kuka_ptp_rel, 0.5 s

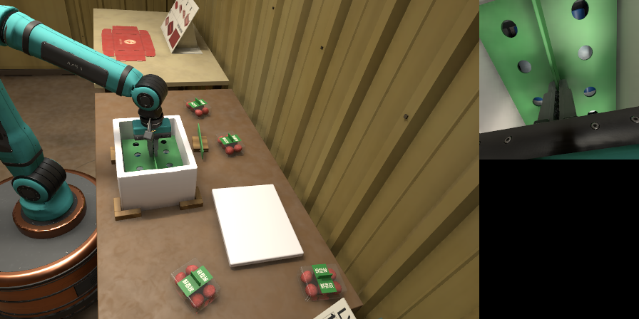R joints 19 -14 122 0 72 -115, 474 -144 118, 1 0 -100, -100 -10 -1, 4. Base. Camera 466 -950 810, 28 71 -65, 96 -23 15

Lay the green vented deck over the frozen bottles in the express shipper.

PTP_REL {A1 0.06, A2 0.10, A3 -0.10, A4 0.00, A5 0.26, A6 -0.01}
GRIP(33.6)
